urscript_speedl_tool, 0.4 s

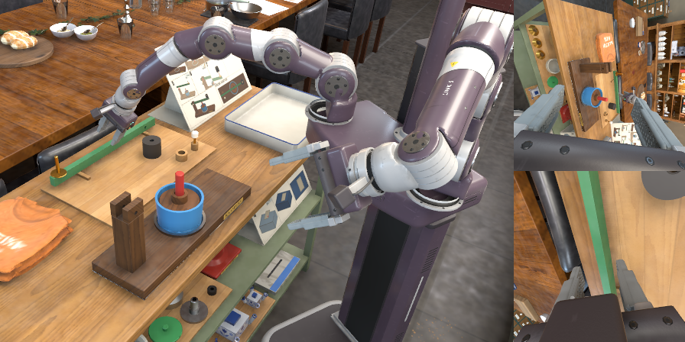R -371 841 1309, -41 88 23, 76 47 -44, 47. L 94 493 638, -73 59 35, -35 -76 55, 94. Base. Camera 947, 5 58 81, 100 -9 0

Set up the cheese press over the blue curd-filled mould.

speedl(in_tool([-0.003, 0.000, 0.114, 0.03, 0.01, 0.00]), a=5) # right
rq_move(127) # right
speedl(in_tool([0.000, 0.000, 0.000, 0.00, 0.00, 0.00]), a=5) # left
rq_move(0) # left
set_base([0.000, 0.000, 0.000])
